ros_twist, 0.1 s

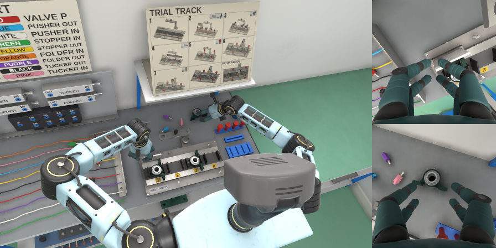R 606 -218 66, 46 22 -86, 36 -93 -5, 64, tips 18 -40 131, 19 40 131, -19 40 131, -19 -40 131. L 450 142 84, 0 -8 -100, -44 -90 7, 11, tips 19 15 131, 19 -13 130, -19 -13 130, -19 13 130. Base. Camera -2 256 1107, 46 -29 -84, -30 -94 15

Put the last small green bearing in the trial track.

right_twist: {linear: {x: 0.113, y: 0.060, z: -0.039}, angular: {x: -0.13, y: 0.22, z: -0.53}}
right_gripper: {position: 0.063}
right_thumb: {thumb_x: 0.000, thumb_y: 0.000, thumb_z: 0.000}
right_index: {index_x: 0.000, index_y: 0.000, index_z: 0.000}
right_middle: {middle_x: 0.000, middle_y: 0.000, middle_z: 0.000}
right_ring: {ring_x: 0.000, ring_y: 0.000, ring_z: 0.000}
left_twist: {linear: {x: 0.056, y: 0.196, z: -0.023}, angular: {x: 0.13, y: 0.06, z: 0.89}}
left_gripper: {position: 0.016}
left_thumb: {thumb_x: 0.000, thumb_y: 0.000, thumb_z: 0.000}
left_index: {index_x: 0.000, index_y: 0.000, index_z: 0.000}
left_middle: {middle_x: 0.000, middle_y: 0.000, middle_z: 0.000}
left_ring: {ring_x: 0.000, ring_y: 0.000, ring_z: 0.000}
cmd_vel: {linear: {x: 0.000, y: 0.000}, angular: {z: 0.00}}
